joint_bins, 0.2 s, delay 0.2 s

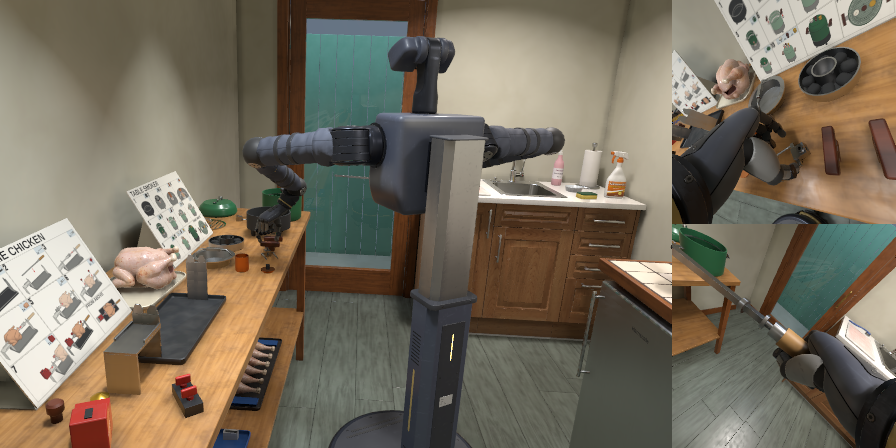R joints 48 93 -71 123 34 -34 72, 476 -387 193, 21 13 -97, 97 -12 19, 0, tips 41 77 94, 20 40 66, 7 38 66, -10 34 61, -20 33 60. L joints 81 36 -114 85 62 -90 146, 545 305 68, 0 0 -100, -5 -100 0, 30, tips 15 -16 125, 15 -78 125, 6 -43 74, -10 -40 66, -21 -39 60. Torso joints 816. Base. Camera -1095 829 613, 86 -42 -27, -43 -90 4

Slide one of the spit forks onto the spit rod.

128 128 128 128 128 128 128 0 128 128 128 128 128 128 128 128 128 128 128 128 128 128 128 116 122 128 114 122 137 127 79 128 128 128 128 128 128 128 128 128 128 128 128 128 128 128 128 128 128 128
